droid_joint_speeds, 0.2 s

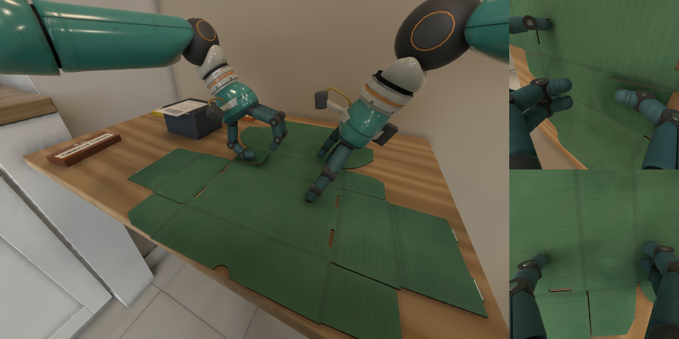R joints 74 41 -68 87 78 -63 72, 520 -44 20, 12 34 -93, 97 -25 3, 120, tips 0 -70 146, 12 67 147, -12 68 146. L joints 69 35 -51 61 98 -76 -75, 548 71 33, -13 -56 -82, 19 80 -57, 47, tips 0 32 132, 12 -32 131, -12 -32 131. Torso joints 472. Base. Head 12 35. Camera 193 18 240, 80 17 -57, 21 -98 0

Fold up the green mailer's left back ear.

[0.00, 0.00, 0.00, 0.00, 0.00, 0.00, 0.00, 0.16, 0.000, 0.007, 0.000, 0.000, 0.000, 0.000, 0.000, 0.000, 0.000, 0.00, 0.01, 0.00, 0.01, 0.00, 0.00, 0.01, 0.60, 0.000, 0.000, 0.000, 0.000, 0.000, 0.000, 0.000, 0.000, 0.000, 0.000, 0.000, 0.000, 0.00, 0.00, 0.00]
